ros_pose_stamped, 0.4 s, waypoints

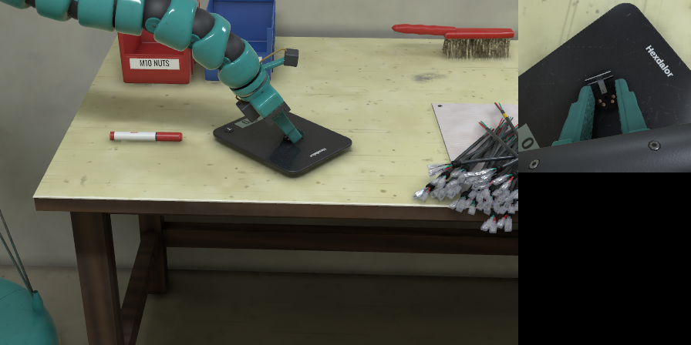R 810 -68 35, 53 22 -82, 39 -92 0, 24. Camera 805 -1392 731, -3 86 -51, 100 4 0
pose: {position: {x: 0.8105, y: -0.0680, z: 0.0353}, orientation: {x: -0.934, y: -0.192, z: -0.294, w: 0.059}}
gripper: {position: 0.0244}

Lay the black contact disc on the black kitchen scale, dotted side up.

pose: {position: {x: 0.8094, y: -0.0683, z: 0.0322}, orientation: {x: -0.934, y: -0.192, z: -0.294, w: 0.059}}
gripper: {position: 0.0198}
